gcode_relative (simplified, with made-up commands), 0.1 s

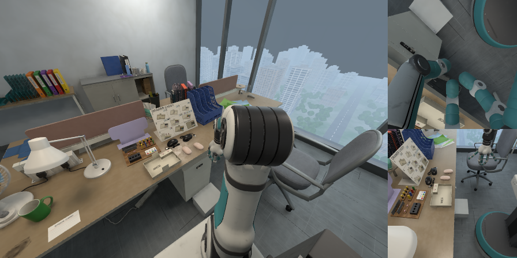R 385 -247 936, 0 0 -100, 0 100 0, 18, tips 0 -17 147, 112 -36 130, 10 14 147, -10 14 147, -107 -35 134. Base. Camera 12 139 1551, 69 -42 -60, -52 -85 0

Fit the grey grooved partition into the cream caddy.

G91 G1 X0.4 Y0.2 Z-0.1 A0.0 B0.0 C0.0 S17.3
M100 (base) 11.9 3.9 0.0
